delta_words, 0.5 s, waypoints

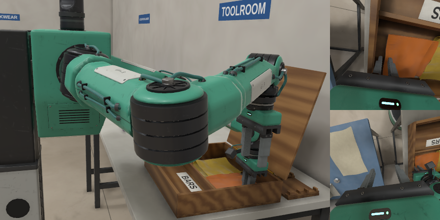R 224 284 710, 0 100 0, -31 0 95, 60. L 286 487 934, -2 100 7, -30 -7 95, 17. Base. Camera 1378, 1 24 97, 100 -4 0

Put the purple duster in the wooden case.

R right 0 L up 37 away 2 tipnear 2 tipright 1 B500500500
